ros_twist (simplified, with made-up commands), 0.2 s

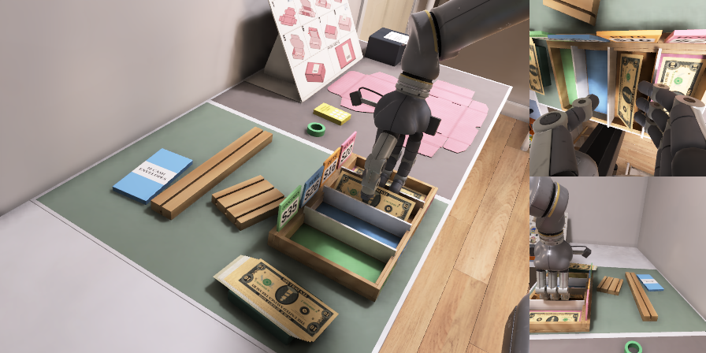R 433 -216 78, 2 33 -95, -7 -94 -33, 64, tips 0 -45 176, 30 42 178, 0 42 178, -30 42 178. Camera 330 522 602, 33 -73 -60, -87 -48 10

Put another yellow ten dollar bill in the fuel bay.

twist: {linear: {x: 0.000, y: 0.025, z: 0.090}, angular: {x: 0.00, y: 0.00, z: 0.00}}
gripper: {position: 0.064}
thumb: {thumb_x: 0.000, thumb_y: 0.000, thumb_z: 0.000}
index: {index_x: 0.000, index_y: 0.000, index_z: 0.000}
middle: {middle_x: 0.000, middle_y: 0.000, middle_z: 0.000}
ring: {ring_x: 0.000, ring_y: 0.000, ring_z: 0.000}
